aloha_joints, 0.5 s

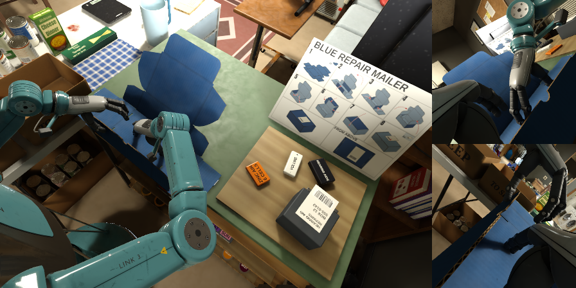R joints 59 25 -69 82 83 -59 -45, 470 -31 15, 1 2 -100, 2 100 2, 96, tips 16 -8 123, 21 106 124, 4 107 125. L joints 4 8 -18 127 19 -66 -1, 434 72 79, 24 -28 -93, -84 41 -34, 67, tips 15 -6 125, 22 -88 125, 4 -88 125. Torso joints 335. Base. Camera 244 -395 720, 45 23 -86, 59 -80 9
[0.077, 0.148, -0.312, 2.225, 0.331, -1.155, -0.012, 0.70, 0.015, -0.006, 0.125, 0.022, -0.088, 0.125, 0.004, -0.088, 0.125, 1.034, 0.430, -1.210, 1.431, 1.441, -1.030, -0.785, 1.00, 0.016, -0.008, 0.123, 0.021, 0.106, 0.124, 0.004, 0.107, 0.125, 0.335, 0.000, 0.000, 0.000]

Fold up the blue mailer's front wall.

[0.175, 0.143, -0.382, 2.133, 0.153, -1.206, 0.205, 0.54, 0.013, -0.011, 0.125, 0.021, -0.087, 0.126, 0.004, -0.088, 0.125, 1.026, 0.416, -1.224, 1.399, 1.437, -1.031, -0.810, 1.00, 0.012, -0.007, 0.123, 0.021, 0.105, 0.124, 0.006, 0.111, 0.126, 0.335, 0.000, 0.000, 0.000]
